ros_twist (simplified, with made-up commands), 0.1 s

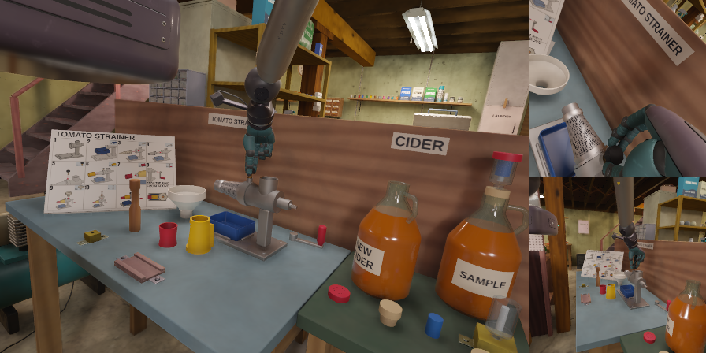R 567 106 966, -1 1 -100, 85 53 0, 19, tips 16 28 125, 24 61 125, 6 62 125, -10 42 56, -22 42 51. Camera -37 -335 1110, 82 53 -21, 56 -82 9

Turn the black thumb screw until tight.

twist: {linear: {x: 0.001, y: 0.005, z: -0.003}, angular: {x: -0.01, y: 0.00, z: -1.07}}
gripper: {position: 0.004}
thumb: {thumb_x: 0.000, thumb_y: 0.000, thumb_z: 0.000}
index: {index_x: 0.000, index_y: 0.000, index_z: 0.000}
middle: {middle_x: 0.000, middle_y: 0.000, middle_z: 0.000}
ring: {ring_x: 0.000, ring_y: 0.000, ring_z: 0.000}
little: {little_x: 0.000, little_y: 0.000, little_z: 0.000}
